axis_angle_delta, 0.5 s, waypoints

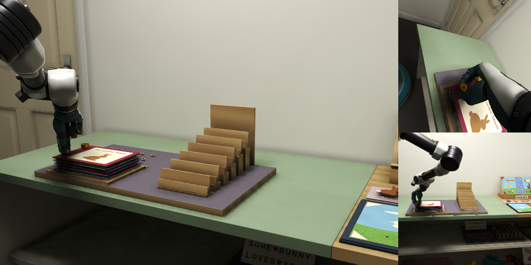R 292 -357 80, 0 1 -100, 88 47 0, 16, tips 15 32 124, 24 63 125, 6 63 125, -10 41 57, -22 41 51. Base. Camera -793 -989 400, 95 21 -23, 21 -98 -1

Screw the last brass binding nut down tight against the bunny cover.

position: -0.1 0.1 0.0; rotation: -0.01 0.00 -1.00 51.2; gripper: 0.2; thumb: 0.1 0.5 -0.2; index: -0.1 -0.4 -0.2; middle: 0.0 -0.4 -0.2; ring: 0.0 0.2 -0.1; little: 0.0 0.1 -0.1
base: 0.0 0.0 0.0
